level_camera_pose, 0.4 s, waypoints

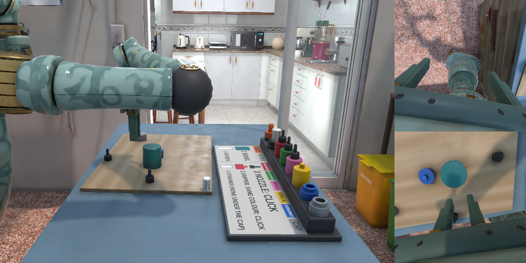R -165 282 878, 1 100 1, -2 1 -100, 26. L -566 153 1059, 0 100 0, 95 0 -32, 110. Base. Camera 384, 0 30 96, 100 -1 0
R459570469501600501498501400026 L358538515500600500595500468110 B500500500

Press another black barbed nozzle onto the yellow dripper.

R438576479500600501500501400026
